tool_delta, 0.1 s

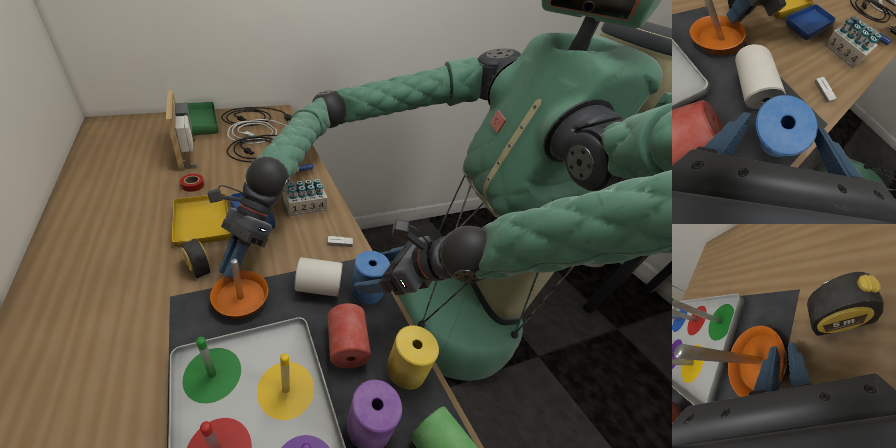R -182 558 470, -34 70 -63, -65 31 69, 13. L 117 521 453, -58 71 40, 56 -1 83, 90. Camera 592, 5 66 75, 100 -8 0

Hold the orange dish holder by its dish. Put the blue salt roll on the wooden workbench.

R501500466500500500540 L505500469501500500520
